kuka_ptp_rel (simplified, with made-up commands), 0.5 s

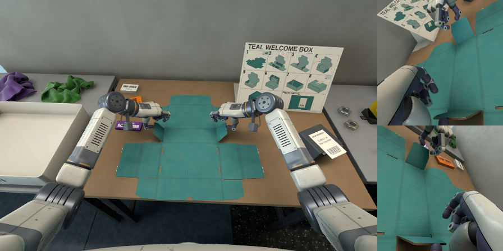R joints 28 21 -19 81 63 -71 -51, 593 -139 70, 8 16 -98, 44 88 18, 27, tips 15 17 107, 16 75 107, 6 44 74, -9 40 66, -21 39 59. L joints 29 19 -19 80 62 -72 -52, 595 126 70, 8 -16 -98, -42 89 -18, 27, tips 15 -17 107, 17 -74 107, 6 -44 73, -10 -40 65, -21 -39 59. Torso joints 742. Base. Head 0 52. Camera 121 0 667, 62 0 -79, 0 -100 0

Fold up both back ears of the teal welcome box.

R: PTP_REL {A1 -5.01, A2 -5.54, A3 1.52, A4 -0.37, A5 4.58, A6 8.82, A7 -7.50}
R: GRIP(14.2)
R: SET_thumb({thumb_x 0.1, thumb_y 8.5, thumb_z -1.5})
R: SET_index({index_x 1.0, index_y -8.9, index_z -2.3})
R: SET_middle({middle_x 0.0, middle_y 0.8, middle_z -5.9})
R: SET_ring({ring_x -0.9, ring_y 1.0, ring_z -4.0})
R: SET_little({little_x -0.1, little_y 1.6, little_z -3.6})
L: PTP_REL {A1 -4.99, A2 -5.41, A3 1.44, A4 -0.37, A5 4.33, A6 8.78, A7 -6.79}
L: GRIP(14.1)
L: SET_thumb({thumb_x 0.1, thumb_y -6.3, thumb_z -1.9})
L: SET_index({index_x 0.0, index_y 6.2, index_z -1.3})
L: SET_middle({middle_x 0.0, middle_y -0.1, middle_z -2.5})
L: SET_ring({ring_x 0.1, ring_y -1.2, ring_z -2.8})
L: SET_little({little_x -0.1, little_y -1.3, little_z -3.3})
